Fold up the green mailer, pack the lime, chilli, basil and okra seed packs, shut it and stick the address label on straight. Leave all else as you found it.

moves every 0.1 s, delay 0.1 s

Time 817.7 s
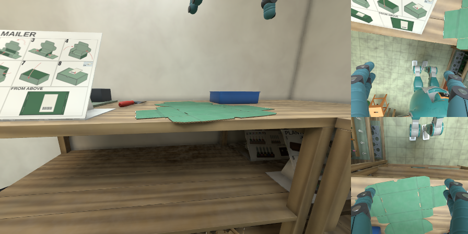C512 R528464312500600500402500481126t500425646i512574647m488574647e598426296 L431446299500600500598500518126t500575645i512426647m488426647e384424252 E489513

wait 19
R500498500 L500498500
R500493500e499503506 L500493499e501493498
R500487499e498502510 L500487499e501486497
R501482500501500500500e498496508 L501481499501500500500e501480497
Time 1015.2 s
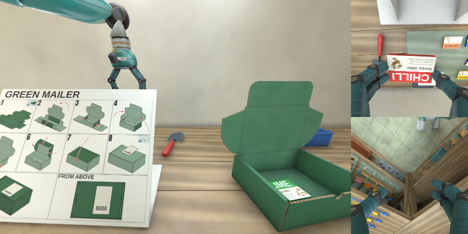C515 R590529215513599512431500573084t500448645i512549647m488549647e600452138 L460509366502599511400501510079t500551645i512454646m488455647e397449314 E546516

L551489480499496500500
L550491480500497500500
L550491480500497500500e535499519
L550491480500497500500e538497517
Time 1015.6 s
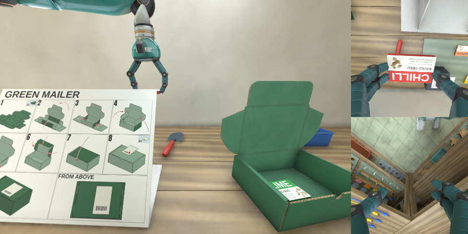C515 R590529215513599512431500573084t500448645i512549647m488549647e600452138 L481504357501599511400501504079t500551645i512454646m488455647e409450323 E546516

L550491478500497499500
L549493476500497499500
L547494472500497500500
L543496467500497500500
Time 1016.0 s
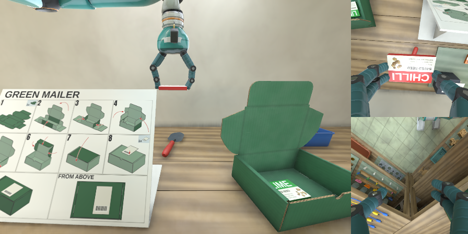C515 R590529215513599512431500573084t500448645i512549647m488549647e600452138 L503501347501599511400501500079t500551645i512454646m488455647e426450329 E546516

L539499462500497500500e537495504
L535501458500496500500
L532502456500496499500
L531505456500497499500
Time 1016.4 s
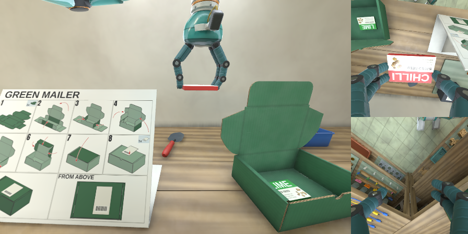C515 R590529215513599512431500573084t500448645i512549647m488549647e600452138 L519500330500599511400501494079t500551645i512454646m488455647e443448331 E546516

L534510459500497500500
L538516464499497500500e546503495
L541522474499497500500e547506493
L543527484500497499500
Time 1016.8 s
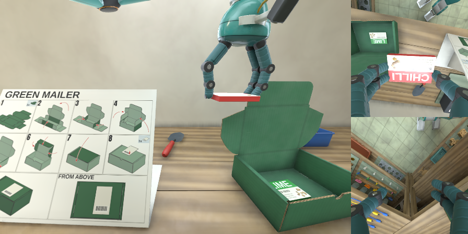C515 R590529215513599512431500573084t500448645i512549647m488549647e600452138 L535506313500599511401501490079t500551645i512454646m488455647e461449330 E546516

L544532492500497499500
L544533499500497499500
L544535501
L542535502
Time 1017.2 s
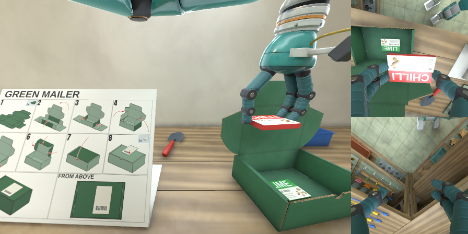C515 R590529215513599512431500573084t500448645i512549647m488549647e600452138 L554519310499599510401501485079t500551645i512454646m488455647e480456326 E546516

L541538503
L538541504
L529546505e527526481
L519550507e519527485
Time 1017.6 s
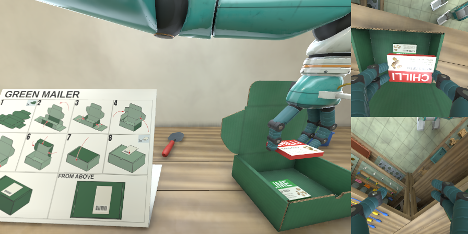C515 R590529215513599512431500573084t500448645i512549647m488549647e600452138 L570536311499599510401501485079t500551645i512454646m488455647e496467318 E546516

L510551506
L504552503
L502541502
L501528501
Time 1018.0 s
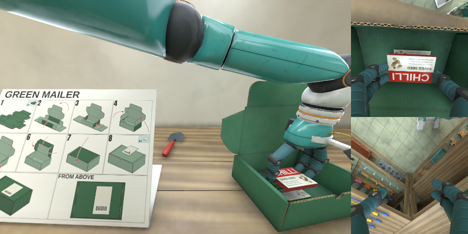C515 R590529215513599512431500573084t500448645i512549647m488549647e600452138 L575558312499599511401501485079t500551645i512454646m488455647e502480312 E546516

L500514500
hold
hold
hold
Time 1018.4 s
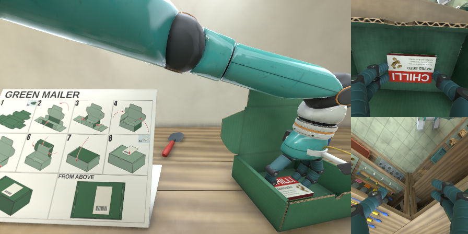C515 R590529215513599512431500573084t500448645i512549647m488549647e600452138 L575563313500599511401502485079t500551645i512454646m488455647e503484311 E546516

Lt500489500i500509500m500508500
Lt500496500i500503500m500503500
Lt500501500i500499500m500499500
Lt500502500i500498500m500498500
Lt500503500i500497500m500497500
Lt500504500i500496500m500496500
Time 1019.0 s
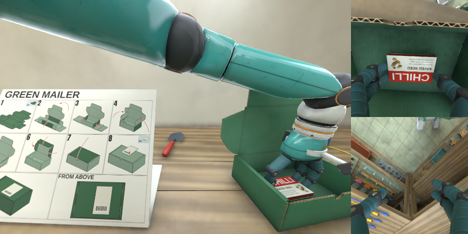C515 R590529215513599512431500573084t500448645i512549647m488549647e600452138 L575563312500599511401502485083t500553645i512452646m488453647e503484311 E546516

Lt500507500i500491500m500491500
Lt500504500
hold
Lt500499500i500498500
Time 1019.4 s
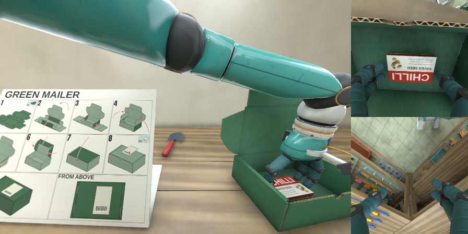C515 R590529215513599512431500573084t500448645i512549647m488549647e600452138 L575563313500599511401502485096t500559645i512445647m488446647e503484311 E546516

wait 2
L500497500t500503500i500497500m500497500
L500477500
L499456500e496472508
L496445499e494465509
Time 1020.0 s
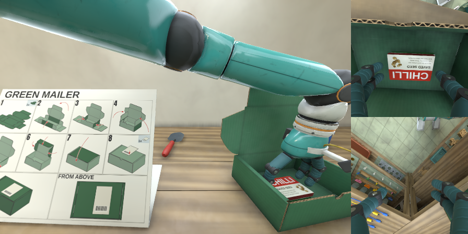C515 R590529215513599512431500573084t500448645i512549647m488549647e600452138 L575562312500599511401501485099t500559645i512442647m488442647e502482312 E546516

L491447497e490468510
L482450496e483470514
L472454495e475471518
L464459496500499501500e469473519
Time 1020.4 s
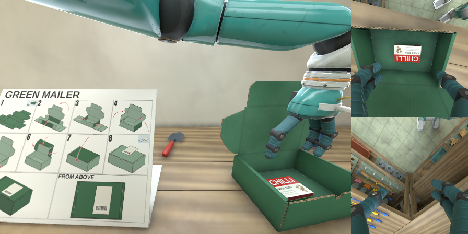C515 R590529215512599512431500573084t500448645i512549647m488549647e600452138 L571536311500599511401502485102t500560645i512441647m488441647e497468317 E546516

L459463497e466475518
L456464498500497501500
L456465499500495501500
L455467502500492501500
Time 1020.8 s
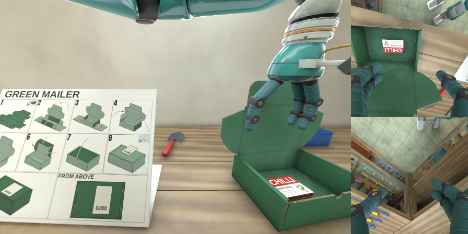C515 R590529215513599512431500573084t500448645i512549647m488549647e600452138 L554519310500599512401502483102t500560645i512441647m488441647e482456325 E546516

L455469506500490502500
L457471515500490502500
L458476524500490501500
L462483534500489501500e459491504
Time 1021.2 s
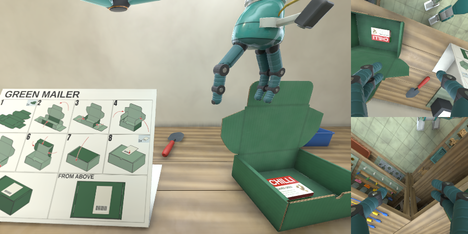C515 R590529215512599512431500573084t500448645i512549647m488549647e600452138 L535505313498599512404501471102t500560645i512441647m488441647e465449330 E546516

L466488542501489502500e463494502
L470492546501489502500e468500502
L470495547501490501500e470501501
L467498545501490501500
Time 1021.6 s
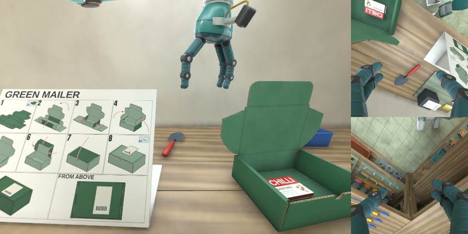C515 R590529215513599512431500573084t500448645i512549647m488549647e600452138 L520499330495599512410501456102t500560645i512441647m488441647e448447331 E546516

L463498542501490501500
L458502536501490501500
L455504531501490501500
L453506527501490501500
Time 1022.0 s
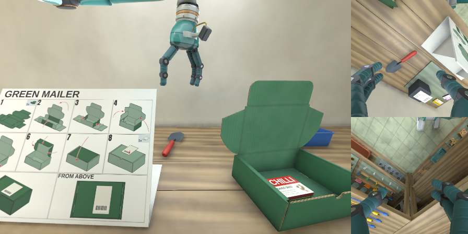C515 R590529215513599512431500573084t500448645i512549647m488549647e600452138 L506499346492599512417500445102t500560645i512441647m488441647e434448331 E546516

L451507524502490501500
L451507522502490501500
L450508522501489501500
L449508522501489501500
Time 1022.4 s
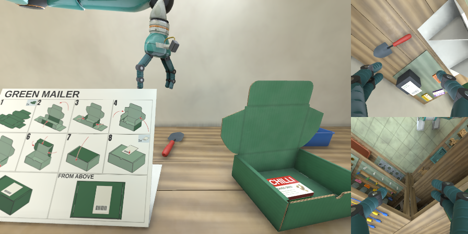C515 R590529215513599512431500573084t500448645i512549647m488549647e600452138 L482502359489599512427500431102t500560645i512441647m488441647e419449327 E546516

L449509522501490501500
L449510520501490500500
L449512518501490500500
L450514515501490501500
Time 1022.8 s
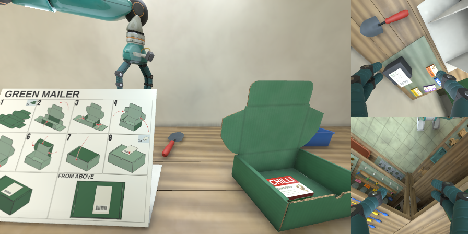C515 R590529215512599512431500573084t500448645i512549647m488549647e600452138 L460506368486598511439501421102t500560645i512441647m488441647e406450320 E546516

L449517514501490501500
L449519511501490501500
L449519509501490501500
L449520509501489501500
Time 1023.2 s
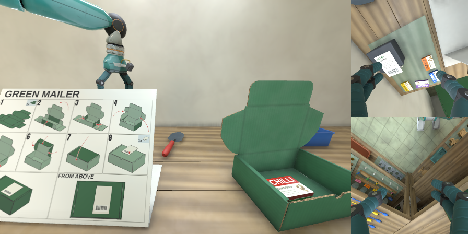C515 R590529215513599512431500573084t500448645i512549647m488549647e600452138 L438513374484598510452501412102t500560645i512441647m488441647e397450314 E546516

L449521509501490501500
L450521509501491500500
L449521509501493500500e491502492
L448521509501496501500
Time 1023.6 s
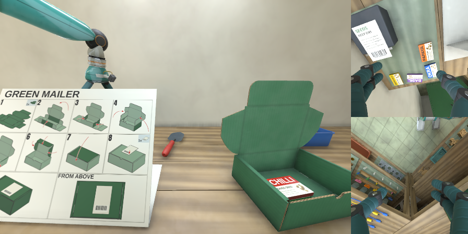C515 R590529215513599512431500573084t500448645i512549647m488549647e600452138 L416522378482598509465502406102t500560645i512441647m488441647e392449309 E546516

L450520509
L450521508500500500500
L450521509
L451520509
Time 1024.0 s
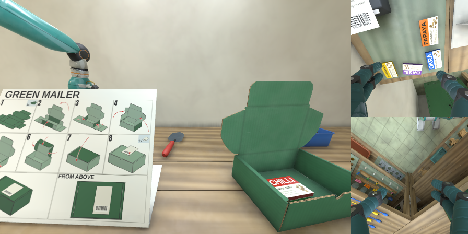C515 R590529215513599512431500573084t500448645i512549647m488549647e600452138 L397530382481598508469502405102t500560645i512441647m488441647e390450308 E546516

L454518508
L472511505
hold
hold
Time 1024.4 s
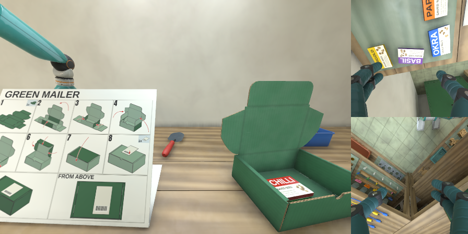C515 R590529215513599512431500573084t500448645i512549647m488549647e600452138 L376538386481598509468502405102t500560645i512441647m488441647e393453311 E546516

hold
L496520501500499500500
L492540502500498500500
L490549502
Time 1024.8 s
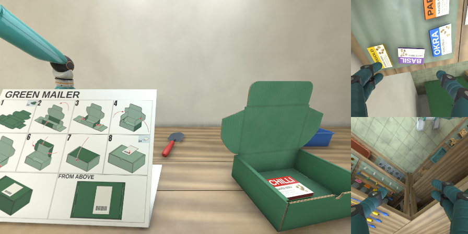C515 R590529215513599512431500573084t500448645i512549647m488549647e600452138 L376539386481598509469503405102t500560645i512441647m488441647e393454313 E546516

L491545502501499500500
L492535501
L494526500
L497514501
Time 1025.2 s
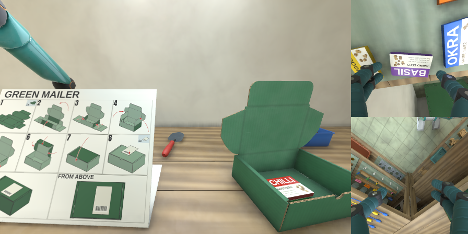C515 R590529215513599512431500573084t500448645i512549647m488549647e600452138 L372560387481598509470503404102t500560645i512441647m488441647e400463320 E546516

hold
hold
Lt500493500i500504500m500504500
Lt500486500i500512500m500512500
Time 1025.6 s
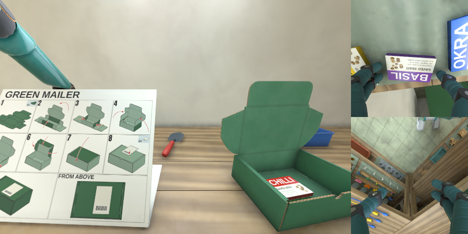C515 R590529215513599512431500573084t500448645i512549647m488549647e600452138 L371564387481598509470503405102t500561645i512441647m488441647e401466322 E546516

hold
Li500513500m500512500
Li500512500m500510500
Lt500504501i500502501m500501500
